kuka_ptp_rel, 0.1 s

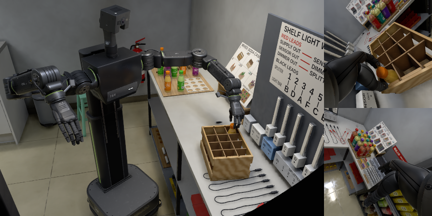R joints 154 72 -128 89 98 -78 14, 500 -443 1251, 0 0 -100, 100 -1 0, 81, tips 13 -10 103, 18 89 104, 3 90 105, -11 90 102, -24 88 86. L joints 92 60 -102 77 105 -45 -20, 610 352 977, -1 2 -100, -86 51 2, 50, tips 12 -8 104, 20 -71 106, 5 -70 105, -8 -34 55, -18 -33 48. Torso joints 748. Base. Camera 1260 -710 1806, -64 56 -52, 66 75 -1

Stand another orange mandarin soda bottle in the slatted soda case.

L: PTP_REL {A1 0.12, A2 2.76, A3 1.11, A4 1.45, A5 1.48, A6 -2.10, A7 -3.76}
L: GRIP(50.6)
L: SET_little({little_x 0.9, little_y 0.0, little_z 0.4})
